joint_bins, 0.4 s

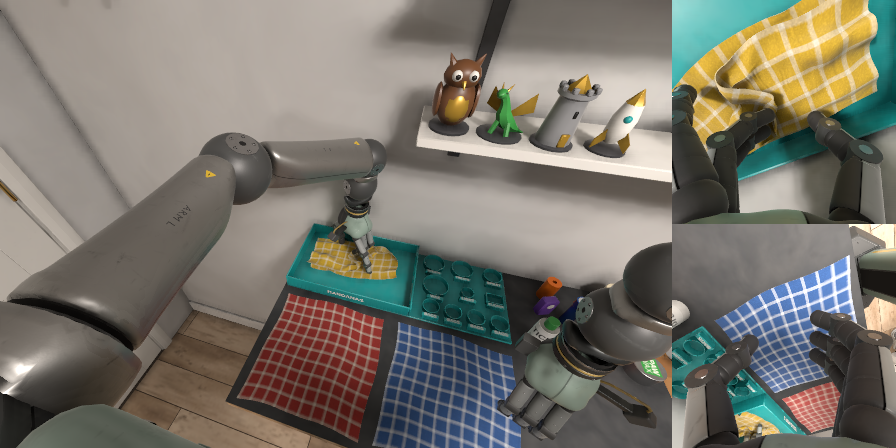R joints 110 51 -115 136 -75 3 14, 373 -226 118, -3 0 -100, -93 37 3, 54, tips 0 -37 145, 23 35 147, 0 35 147, -23 35 147. L joints 91 10 -115 52 -71 11 17, 672 156 32, 4 8 -100, 46 88 9, 34, tips 0 34 145, 23 -89 138, 0 -17 146, -23 -21 146. Torso joints 789. Base. Camera 135 24 650, 69 22 -69, 31 -95 0

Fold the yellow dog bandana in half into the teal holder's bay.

128 128 128 128 128 128 128 111 128 128 128 128 128 128 128 128 128 128 128 128 127 135 132 134 133 128 127 70 128 128 128 128 128 128 128 128 128 128 128 128 128 128 128 128
